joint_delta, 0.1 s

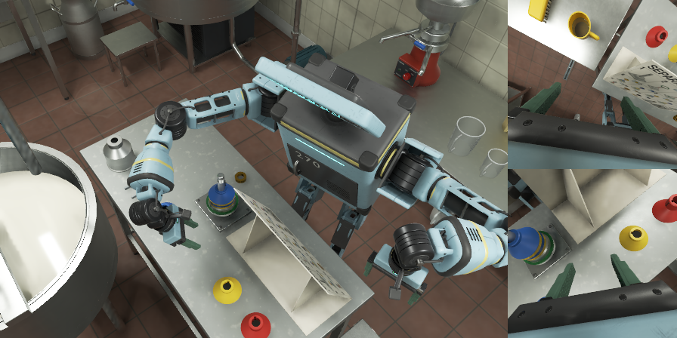R joints 112 37 -103 73 -49 89 -106, 500 -200 139, -43 39 -81, 68 74 0, 66. L joints 151 68 -105 113 114 -106 46, 379 359 334, 0 0 -100, 0 -100 0, 110. Torso joints 467. Base. Camera 959 370 1411, -49 -36 -79, -61 79 1

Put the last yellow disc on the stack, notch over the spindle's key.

R473434496461493471491500 L502500501500501499501500 B500500500
